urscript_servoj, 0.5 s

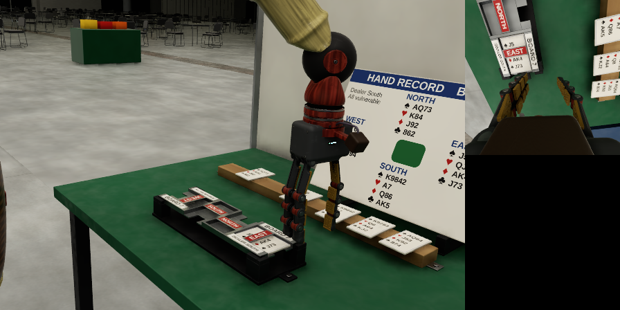R joints 39 47 24 67 0 42 -120, 580 -437 947, 0 0 -100, 99 -15 0, 68. Torso joints 388. Base. Camera -21 -907 1290, 63 72 -29, 76 -65 4
servoj([0.6725, 0.8195, 0.4174, 1.1674, 0.0041, 0.7346, -2.0974])
rq_move(124)
set_torso([0.388])
set_base([0.000, 0.000, 0.0000])

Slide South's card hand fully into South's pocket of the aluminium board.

servoj([0.5736, 0.9096, 0.3569, 1.0519, 0.0324, 0.8195, -1.3289])
rq_move(125)
set_base([0.000, 0.000, -0.0004])
